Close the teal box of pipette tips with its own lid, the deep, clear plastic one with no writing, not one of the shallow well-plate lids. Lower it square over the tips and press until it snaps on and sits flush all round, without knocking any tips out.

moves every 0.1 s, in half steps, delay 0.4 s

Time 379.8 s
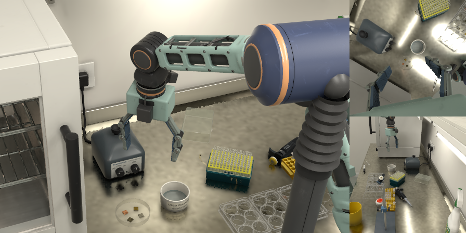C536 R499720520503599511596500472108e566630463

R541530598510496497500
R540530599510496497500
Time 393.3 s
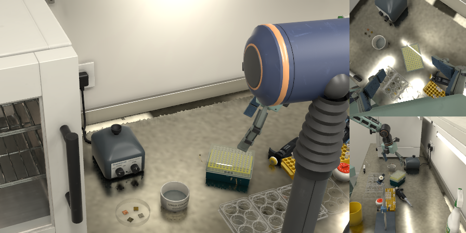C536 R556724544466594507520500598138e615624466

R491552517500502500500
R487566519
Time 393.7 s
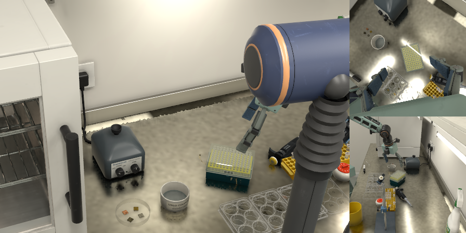C536 R555726544467594507520500598123e614625467

R488558510
R491546505
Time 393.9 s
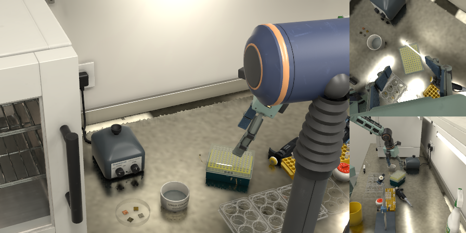C536 R554735547466594507521500598108e615628474

R494534502
R496526501
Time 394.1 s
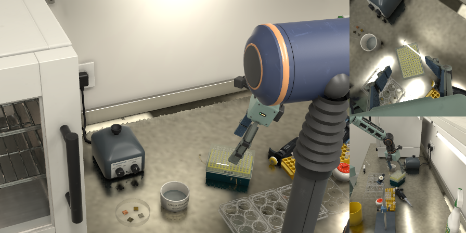C536 R552742548467594507521501598108e615632479

R498512501
R500504500
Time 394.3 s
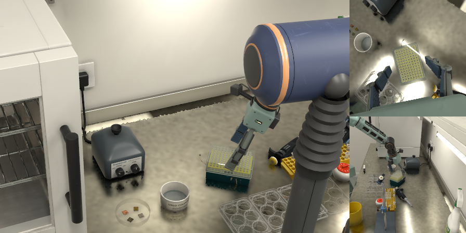C536 R551748549467594507521500598108e615634482

hold
R500500500
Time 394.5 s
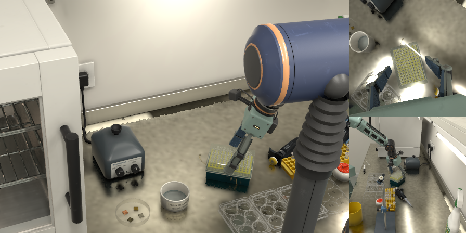C536 R550751549467594507521500598108e614635484

R500500500500500500475
hold
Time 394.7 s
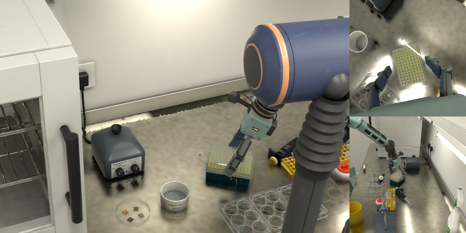C536 R550751549467594507522500598108e614635484

hold
hold
hold
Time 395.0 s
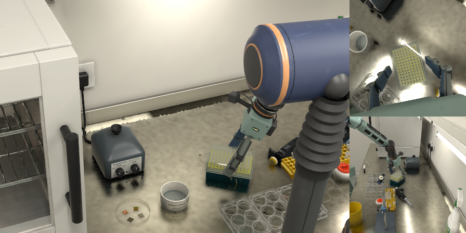C536 R550751549467594507522500598108e614635484

hold
hold
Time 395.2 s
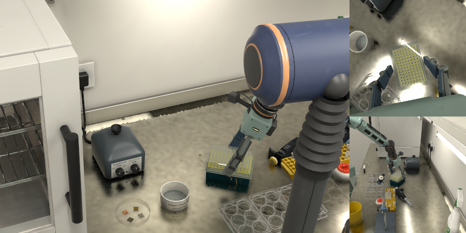C536 R550751549467594507522500598087e614635484

R500498500
R500496500
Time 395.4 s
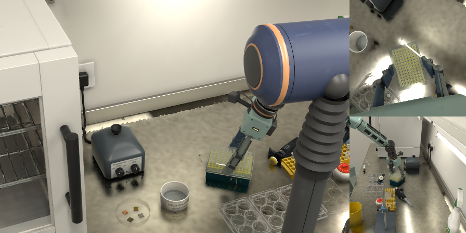C536 R550751549467594507522500598086e614635484

R500494500
R500494500
R500496500
hold
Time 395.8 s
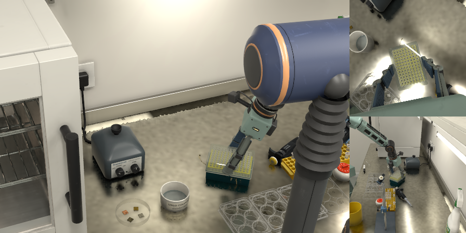C536 R550751549467594507522500598086e614635484

hold
hold
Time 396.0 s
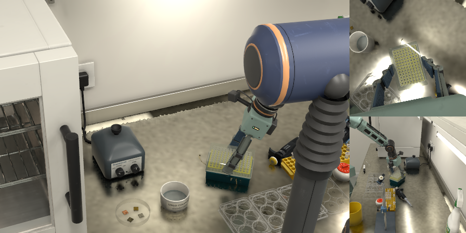C536 R550750549467594507521500598086e614635484

R500484500
R500470500
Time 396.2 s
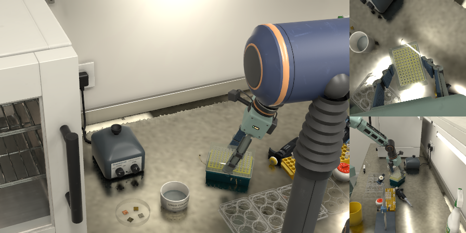C536 R550750549467594507522500598086e614634484

R500464500
R499472498
R500494500
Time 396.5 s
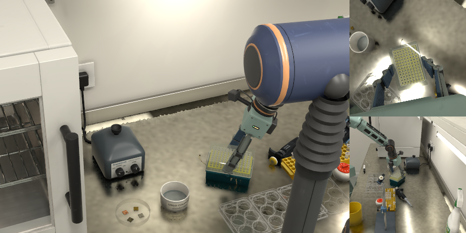C536 R550750549467594507521500598086e614634483

R500518500
R500528500
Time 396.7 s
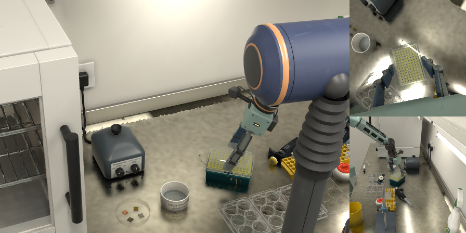C536 R550746549467594507522500598086e614633481

R500526500
R500520500
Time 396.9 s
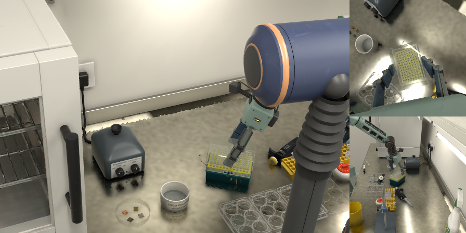C536 R550743549467594507522500598086e614632480

R500516500
R500512500
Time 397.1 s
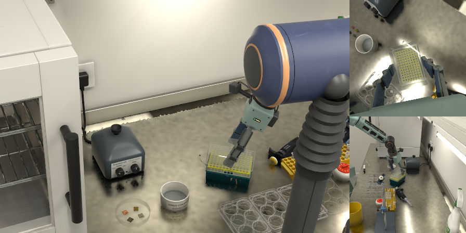C536 R550746549467594507522500598086e614633482

R500510500
R500506500
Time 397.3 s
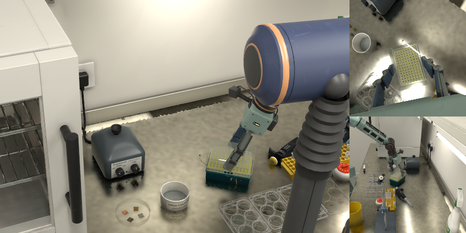C536 R550748549467594507521500598086e614634483

hold
hold
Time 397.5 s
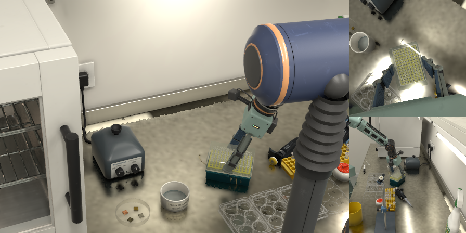C536 R550750549467594507521500598086e614635484

R500502500500500500513
R500498500
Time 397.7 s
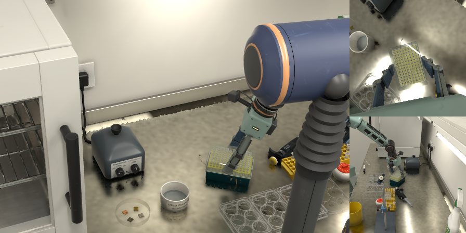C536 R550750549467594507521500598086e614635484

R498482501
R494464502
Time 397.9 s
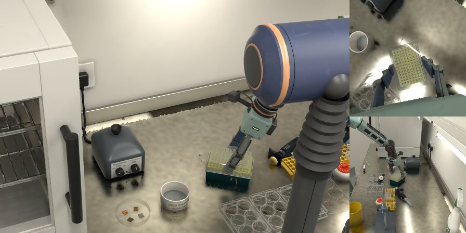C536 R550750549467594507522500598086e614635484

R492458502
R492462502
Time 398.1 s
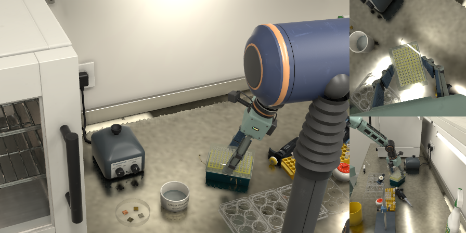C536 R550751549467594507521500598098e614635484

R496480499
R498494501
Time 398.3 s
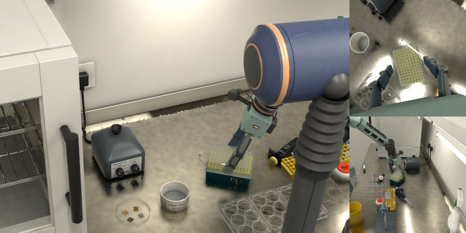C536 R550748549467594507522500598099e614634483

hold
hold
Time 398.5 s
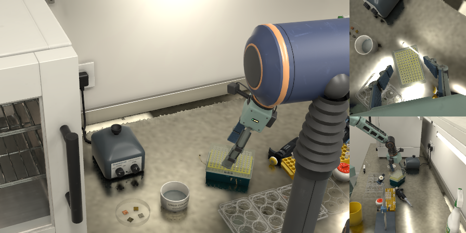C536 R549743549467594508522500598099e614632480

R500500500500500500460
R500500500500500500460
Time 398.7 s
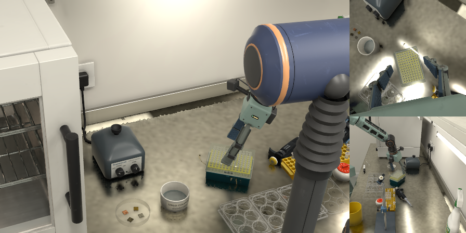C536 R549742549467594507522500598099e613632480

R500500500500500500460
R500500500500500500460
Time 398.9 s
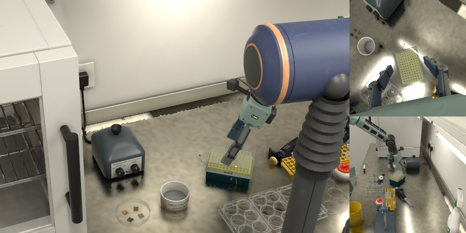C536 R549742549467594507522500598099e613632480

R500500500500500500460
R500500500500500500460
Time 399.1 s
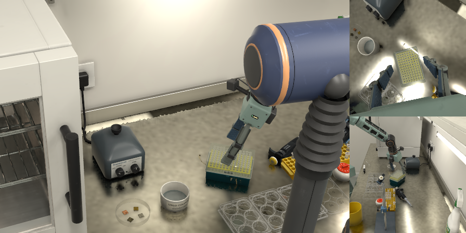C536 R549742549467594507522500598090e613632480

R500500500500500500467
hold
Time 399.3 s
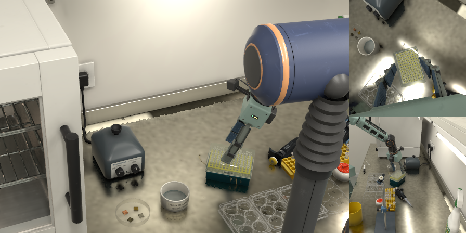C536 R549742549467594507522500598063e613632480

hold
hold
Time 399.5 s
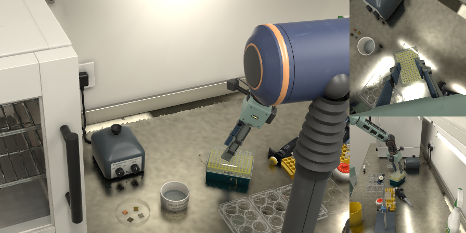C536 R549742549467594507522500598034e613632480

R500502500
R500508500
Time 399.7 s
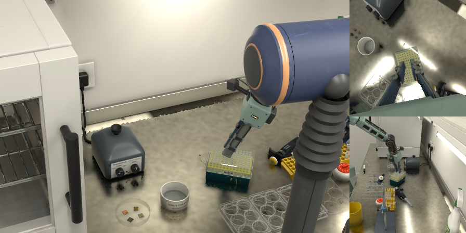C536 R549742549467594507522500598016e613632480

R500516500
R500512500
hold
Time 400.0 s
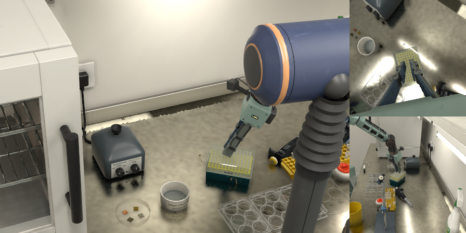C536 R549742549467594507522500598016e613632480

hold
R500510500
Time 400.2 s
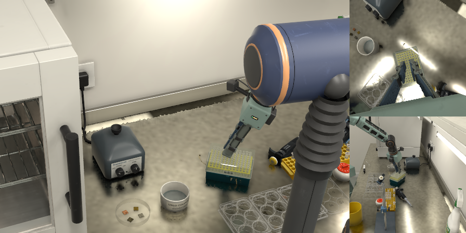C536 R549743549467594507522500598016e613632481

R500512500
R500516500
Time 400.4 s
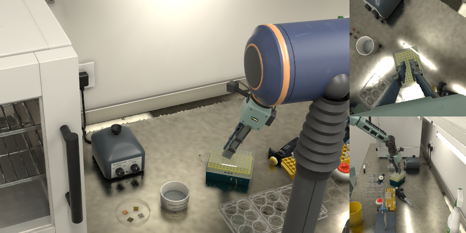C536 R549743549467594508522500598016e613632481

R500520500
R500522500
R500524500
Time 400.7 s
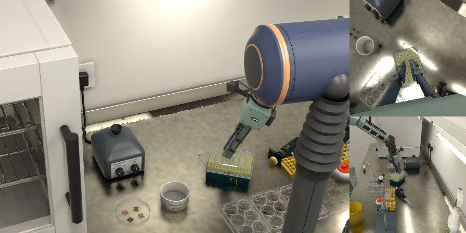C536 R549743549466594508522500598016e613633481

R500528500
R500532500
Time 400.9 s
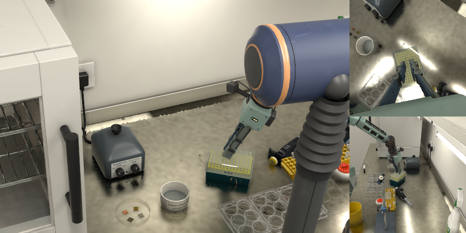C536 R549744549466594508522500598016e613633481

R500534500
R500536500
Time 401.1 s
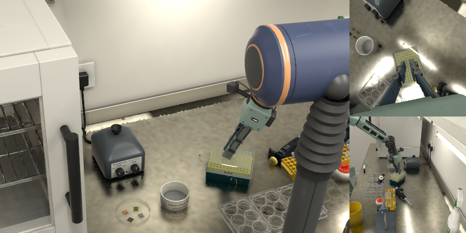C536 R549744549466594508522499598016e613633482

hold
hold
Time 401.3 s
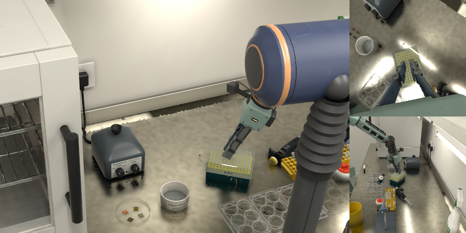C536 R549744549466594508522499598016e613633482

R500540500
R500544500
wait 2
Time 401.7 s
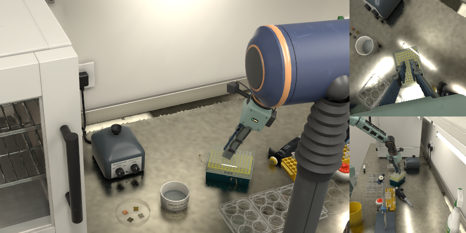C536 R549744549466594508522499598016e613633482

R500532500
R500518500
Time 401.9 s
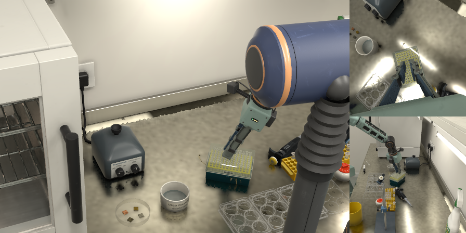C536 R549744549466594509522499598016e613633482

R500502500
R500488500
R500486500
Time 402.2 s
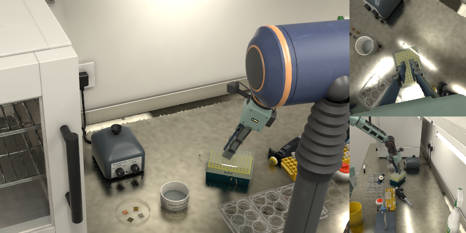C536 R549744549466594508522499598016e613633482

hold
hold
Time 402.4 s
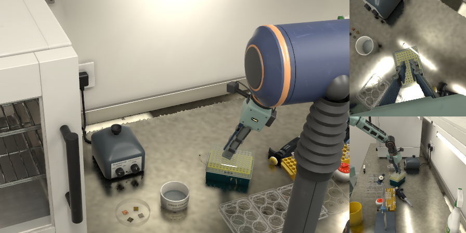C536 R549744550467594508522500598016e613633481

R500500500
R499500498500500500540
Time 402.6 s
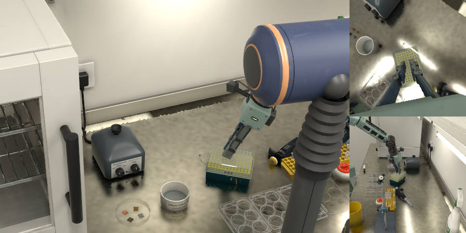C536 R549742550467594507522500598016e613632480

R500500500500500500540
R500500500500500500540
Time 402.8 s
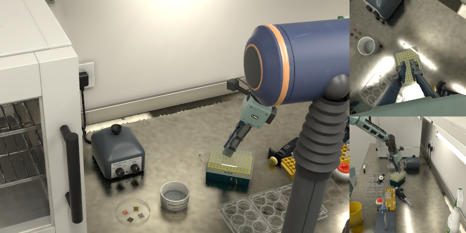C536 R549742550467594507522500598016e613632480

R500500500500500500540
R500502500500500500540
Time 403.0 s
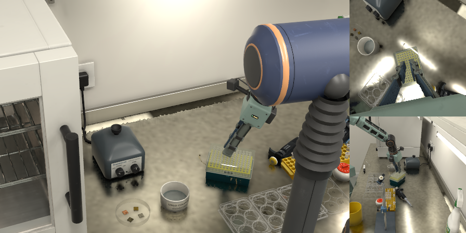C536 R549742549467594507522500598016e613632480

R500502500500500500540
R500500500500500500538
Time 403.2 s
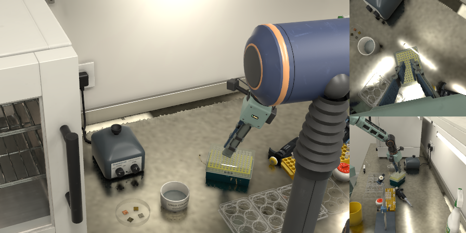C536 R549742549467594507522500598031e613632480

R500500500
hold
